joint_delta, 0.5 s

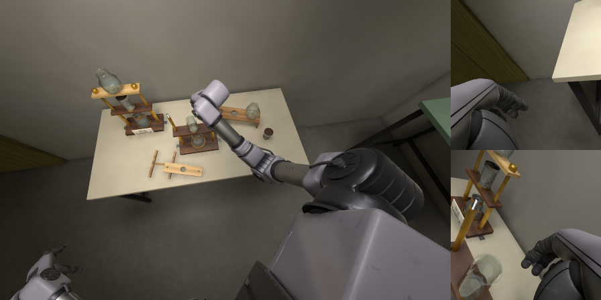R joints 19 9 107 0 -89 15, 550 -344 322, 1 0 -100, 97 -26 1, 75, tips 15 2 124, 25 91 126, 5 92 125, -15 92 122, -37 91 108. L joints 21 20 77 22 -62 -5, 592 424 194, 0 0 -100, -100 0 0, 96, tips 15 12 123, 26 -105 124, 5 -106 125, -16 -106 122, -40 -102 103. Torso joints 563. Base. Camera 195 -47 932, 23 -32 -92, -81 -59 0

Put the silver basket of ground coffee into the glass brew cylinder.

R327620555492557739499t500501500i500500500m500500500r500500500l500501500 L499499501499500501500 B500500500
